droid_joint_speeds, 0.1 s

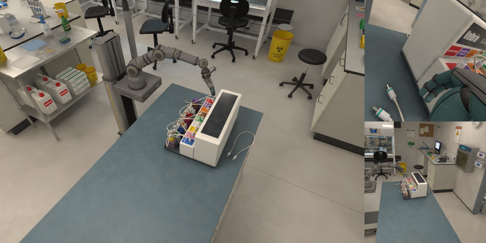R joints -17 48 1 58 142 -55 -91, 667 110 961, 16 13 -98, 64 -77 0, 40, tips 12 13 104, 20 66 105, 5 66 105. Torso joints 525. Base. Camera 1089 -1095 1977, -34 60 -72, 88 48 -1

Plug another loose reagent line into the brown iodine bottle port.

[0.06, 0.24, 0.11, -0.17, -0.13, 0.03, 0.09, 0.50, 0.000, 0.000, 0.000, 0.000, 0.000, 0.000, 0.000, 0.000, 0.000, 0.003, 0.000, 0.000, 0.00]
